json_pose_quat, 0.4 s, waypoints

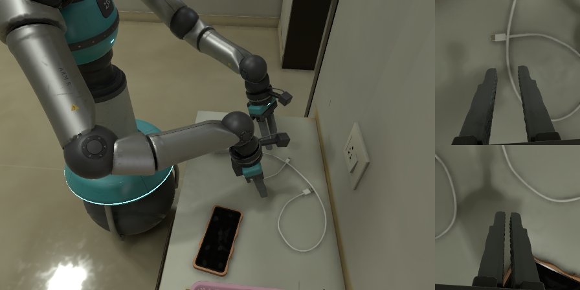R 466 -215 62, 32 6 -95, 18 -98 -1, 6. L 494 -35 54, 31 -19 -93, -52 -86 0, 25. Camera 399 -702 714, -7 69 -72, 100 9 0
{"right": {"position": [0.466, -0.215, 0.062], "rotation": [0.018, -0.982, -0.089, -0.163], "gripper": 0.006}, "left": {"position": [0.494, -0.035, 0.054], "rotation": [0.051, 0.947, -0.263, 0.179], "gripper": 0.025}}

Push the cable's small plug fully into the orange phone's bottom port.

{"right": {"position": [0.448, -0.252, 0.061], "rotation": [-0.008, -0.984, 0.048, -0.172], "gripper": 0.000}, "left": {"rotation": [0.053, 0.946, -0.263, 0.180]}}
